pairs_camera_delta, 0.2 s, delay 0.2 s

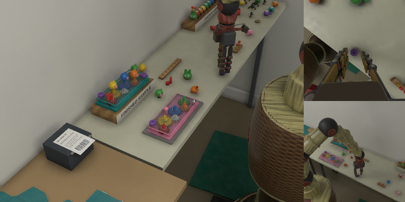R 300 -149 1605, 3 79 62, -23 -59 77, 38. Base. Camera 931, -2 -78 -62

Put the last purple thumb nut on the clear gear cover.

position x=+0 y=+12 z=+9 rotation rx=+0.0 ry=-0.4 rz=+0.5 | base forward=+0 left=+0 turn_left=+0.0
